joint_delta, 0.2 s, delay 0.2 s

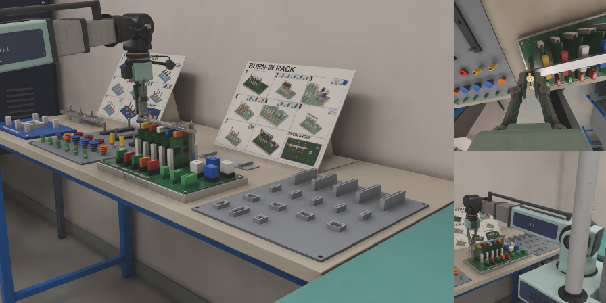R joints -11 96 77 77 0 -94 24, 657 119 145, 3 1 -100, -22 -98 -2, 13. Torso joints 679. Base. Camera -149 -1077 390, 67 70 -25, 73 -69 0

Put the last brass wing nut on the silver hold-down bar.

R500498500500501500675512 B500500500
